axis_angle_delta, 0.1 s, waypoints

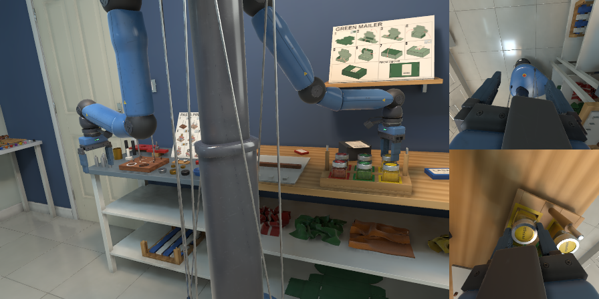R -41 -701 900, 0 -1 -100, -98 21 0, 52. L 345 375 945, 0 0 -100, 52 -86 0, 94. Base. Camera -925 283 1284, 91 -31 -26, -34 -94 -7

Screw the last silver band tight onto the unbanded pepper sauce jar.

right position: 0.0 0.0 -0.2; rotation: 0.00 -0.01 -1.00 49.5; gripper: 4.4
left position: 0.0 0.0 0.0
base: 0.0 0.0 0.0
